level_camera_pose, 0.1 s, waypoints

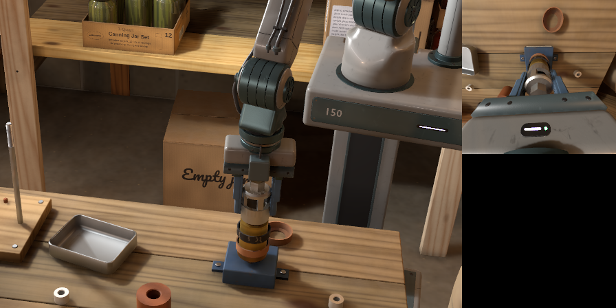R 76 737 1038, 0 100 0, 100 0 -4, 47. Base. Camera 879, 3 52 85, 100 -5 0
R519684509500600500600500496047 B500500500

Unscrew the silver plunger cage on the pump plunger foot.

R519684510500600499581501559037 B501500500
